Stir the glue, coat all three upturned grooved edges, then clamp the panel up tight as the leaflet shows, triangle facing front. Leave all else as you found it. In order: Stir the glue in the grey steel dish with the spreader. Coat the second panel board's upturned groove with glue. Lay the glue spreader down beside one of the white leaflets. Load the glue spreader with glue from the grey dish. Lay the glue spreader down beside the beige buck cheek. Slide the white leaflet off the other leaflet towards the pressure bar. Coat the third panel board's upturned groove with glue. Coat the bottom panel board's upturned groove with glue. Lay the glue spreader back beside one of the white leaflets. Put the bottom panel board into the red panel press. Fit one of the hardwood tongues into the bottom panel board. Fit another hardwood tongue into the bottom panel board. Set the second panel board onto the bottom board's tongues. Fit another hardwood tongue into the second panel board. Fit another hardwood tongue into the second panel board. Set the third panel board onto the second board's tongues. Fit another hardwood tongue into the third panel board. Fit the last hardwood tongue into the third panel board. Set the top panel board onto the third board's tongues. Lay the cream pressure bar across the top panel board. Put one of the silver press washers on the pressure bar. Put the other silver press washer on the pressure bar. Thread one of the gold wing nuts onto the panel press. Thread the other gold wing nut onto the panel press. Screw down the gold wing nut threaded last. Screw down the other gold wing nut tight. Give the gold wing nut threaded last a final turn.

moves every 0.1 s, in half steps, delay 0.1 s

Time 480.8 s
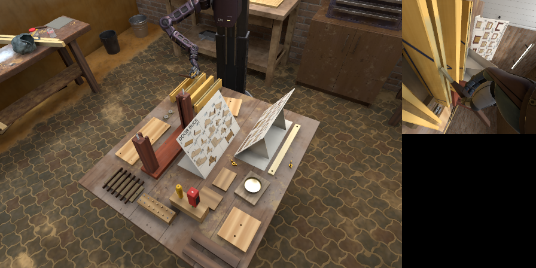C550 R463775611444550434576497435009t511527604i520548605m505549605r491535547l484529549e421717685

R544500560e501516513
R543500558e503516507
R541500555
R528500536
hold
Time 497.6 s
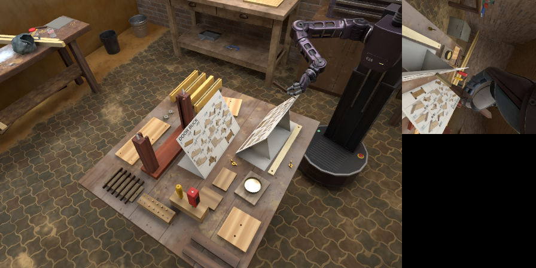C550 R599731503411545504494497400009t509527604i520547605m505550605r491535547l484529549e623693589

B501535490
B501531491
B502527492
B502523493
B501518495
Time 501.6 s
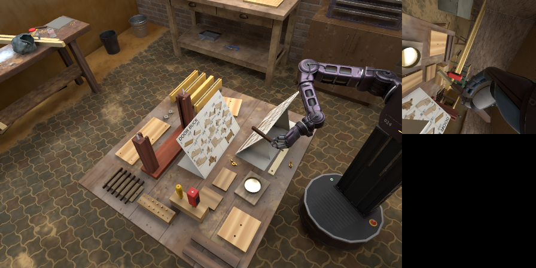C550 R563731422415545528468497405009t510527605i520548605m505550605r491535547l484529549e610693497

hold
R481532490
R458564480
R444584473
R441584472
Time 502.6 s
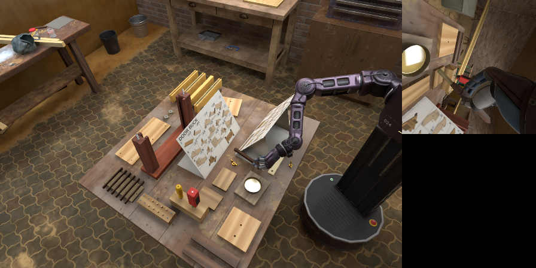C550 R541762413415545528468498405009t510527605i520548605m505549605r491535547l484529549e607710478

R449578475
R470550484
R491520493
hold
R502498499
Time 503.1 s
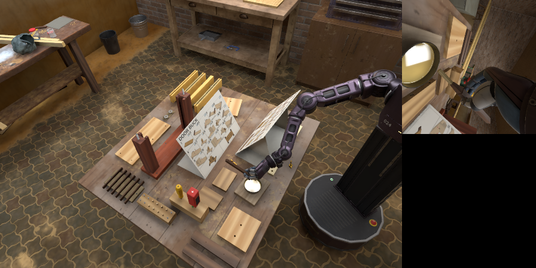C550 R534773410415545528468498405009t511527605i520548605m505549605r491535547l484529549e609718469

hold
hold
R503518497500504511500
R503538497500506522500
R505552496500508526500e527558455
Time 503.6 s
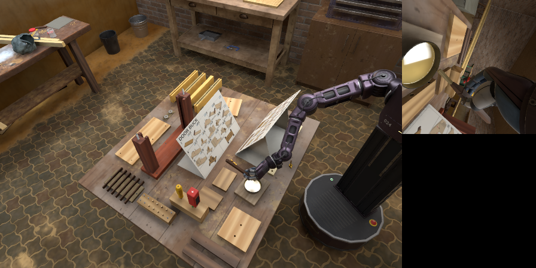C550 R534777409413540529466495406009t511527605i520548605m505549605r491535547l484529549e611723466

R503548497500508522500
R505538496500506515500
R506526500
R509512505
R509502512
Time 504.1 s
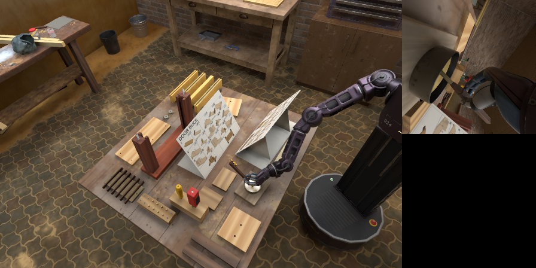C550 R534785409411530533463491408009t511527605i520548605m505549605r491535547l484529549e616731458

R502498516
R490498517
R479498502
R477498486
R488498470
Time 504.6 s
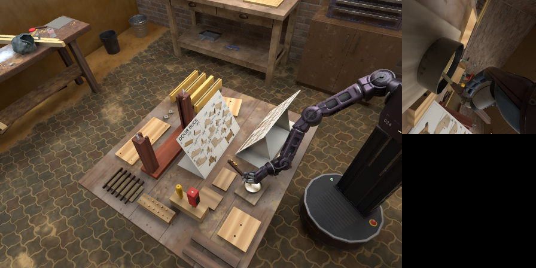C550 R532785412411531533463491407009t511527605i520548605m505549605r491535547l484529549e616732459

R504498466
R521498472
R532498483
R535498501
R528498517
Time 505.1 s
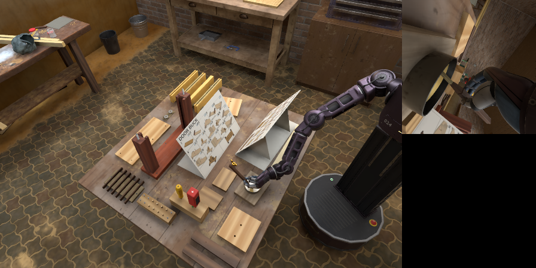C550 R535785406411531533463491407009t511527605i520548605m505549605r491535547l484529549e617732456

R512498523
R494498522
R490500513
hold
hold
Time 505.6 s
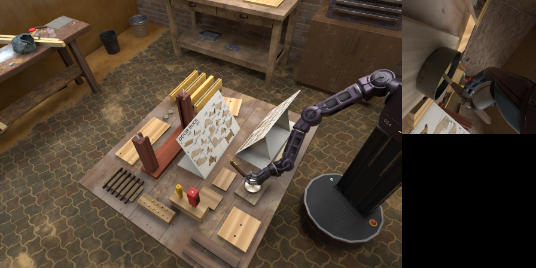C550 R535786410411530533463491407009t511527605i520548605m505549605r491535547l484529549e616732460

hold
hold
hold
R503496501
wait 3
R502476499
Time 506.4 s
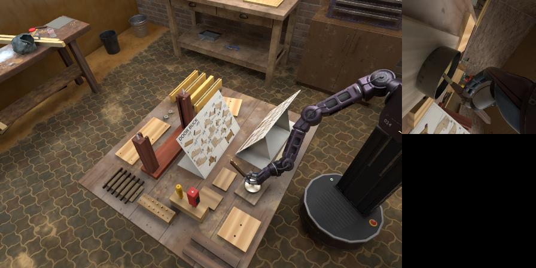C550 R535785411411531533463491407009t511527605i520548605m505549605r491535547l484529549e616732461

R504454499e482468525
R504442500
R511444500500498500500
R531444496501492497500
R558444494501488497500
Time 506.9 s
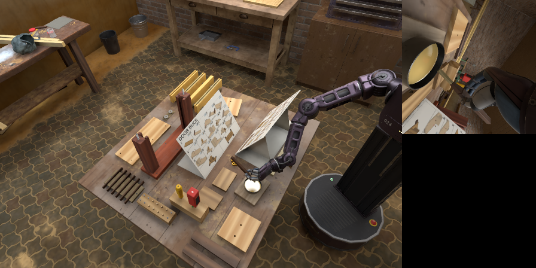C550 R537774410410531532464491407009t511527605i520548605m505549605r491535547l484529549e612726467

R582448495502484495500e489460563
R595448494502482495500e492460561
R600450492502480495500e496462555
R600450490502480495500
R600450490503480492500
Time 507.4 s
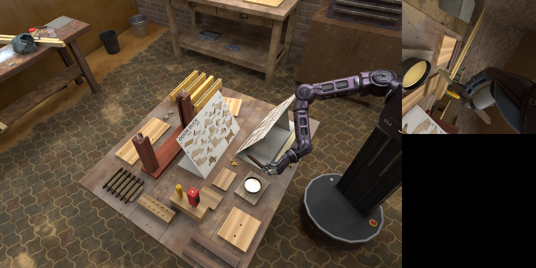C550 R557762409408534519478494403009t511527605i520548605m505549605r491535547l484529549e610716481

R598450493503480492500
R598450493501480493500
R600448492502480495500e500474522
R600450490502480495500e497472514
R593454491502480495500
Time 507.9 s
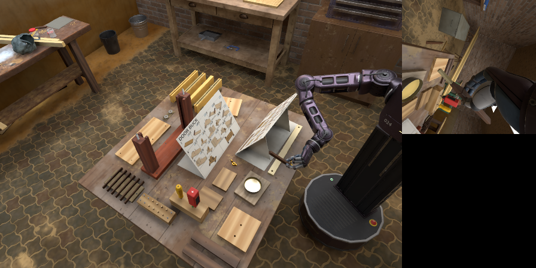C550 R584748407408540502497497400009t511527605i520548605m505549605r491535547l484529549e610708490

R562470492
R525486497
hold
hold
hold
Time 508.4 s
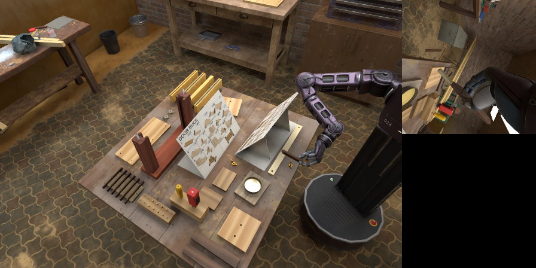C550 R592745406409542497502498400009t511527605i520548605m505549605r491535547l484529549e609707491

R504500499
hold
B496497501
B489492504
R503498503500498500500 B481486507
R507496506 B474481509
R505496502500500500500 B467476512
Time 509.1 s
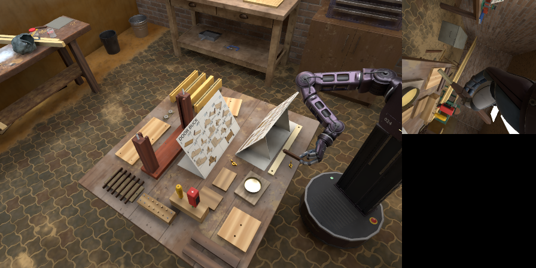C550 R595745410409542496504498400009t511527605i520548605m505549605r491535547l484529549e613707498

B461472514
B455467516
R503498501 B451464517
B447461519
B445459520
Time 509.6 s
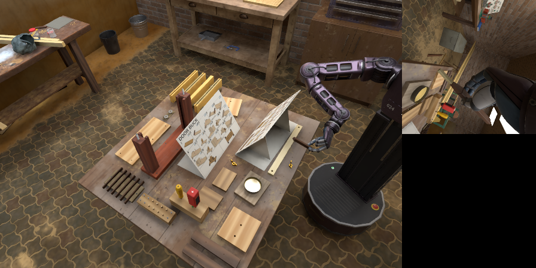C550 R610745428410542491509498400009t511527605i520548605m505549605r491535547l484529549e623706518

B444458520
B443458520
B443459520
B446460519
B450463518
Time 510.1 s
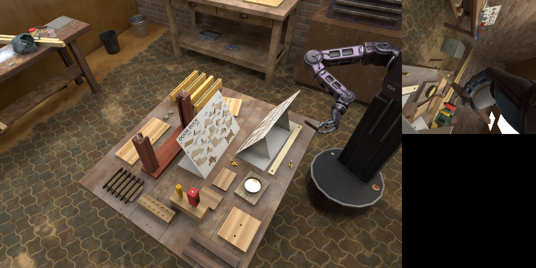C550 R626745452411542485516498401009t511527605i520548605m505549605r491535547l484529549e632706538

B454466517
B458469515
B463473513
B470479510
B478484508
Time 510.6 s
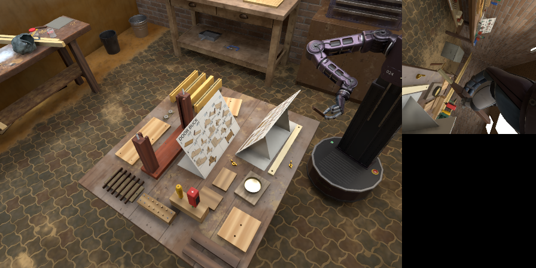C550 R640744475412542479522497403009t511527605i520548605m505549605r491535547l484529549e641707562

B486489505
B494495502
hold
hold
hold
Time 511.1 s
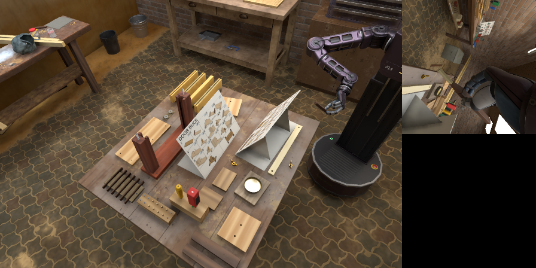C550 R643744479412542478523498403009t511527605i520548605m505549605r491535547l484529549e642707566

hold
hold
hold
hold
hold
B500494502
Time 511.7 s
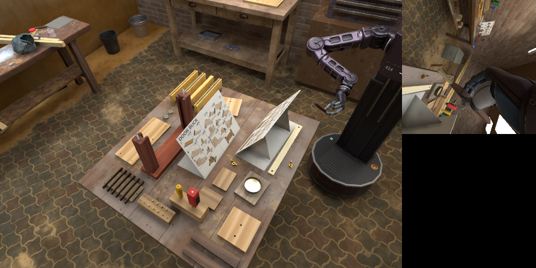C550 R643744479412542478523498403009t511527605i520548605m505549605r491535547l484529549e642706566

B499482505
B499468509
B499458511
B499454512
B498458512
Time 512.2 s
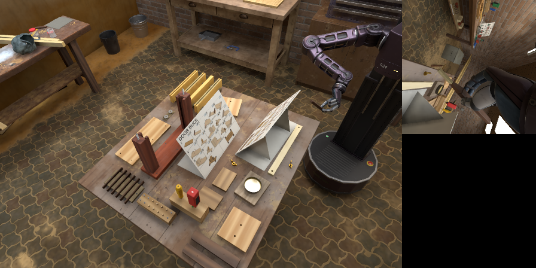C550 R637744485412542476526498403009t511527605i520548605m505549605r491535547l484529549e634706573

B499467510
B499481505
hold
hold
B500500501
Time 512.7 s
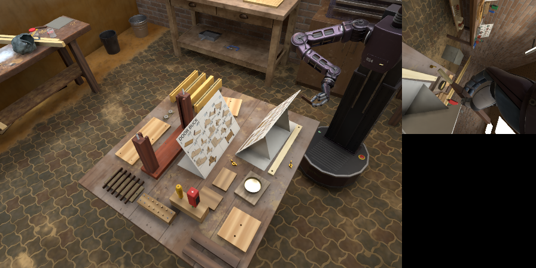C550 R629745495413542473528498404009t511527605i520548605m505549605r491535547l484529549e625707580

B500497501
B500495501
B500495501
B500494502
B500493502
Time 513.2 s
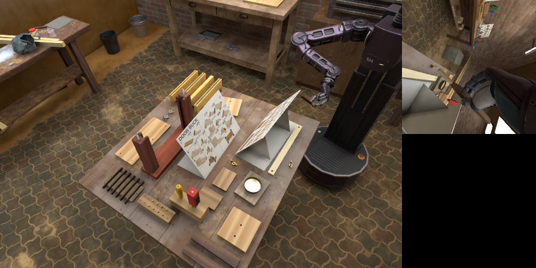C550 R629745495413542473528498404009t511527605i520548605m505549605r491535547l484529549e624706582

B500492502
B500492502
B499491503
B499490503
B500490503
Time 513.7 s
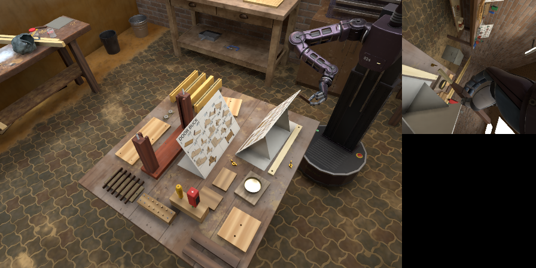C550 R627745497414542472529498404009t511527605i520548605m505549605r491535547l484529549e620706585

B500490503
B499489503
B499489503
B500489503
B500489503
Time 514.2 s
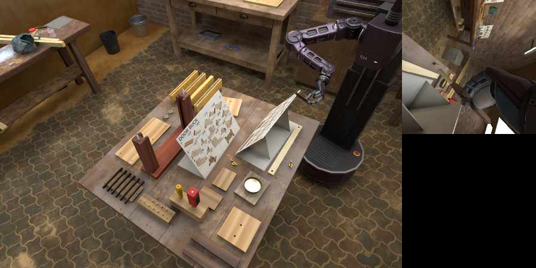C550 R624745500414542471530498405009t511527605i520548605m505549605r491535547l484529549e617706587

B500489503
B499490503
B499490503
B500490502
B500491502
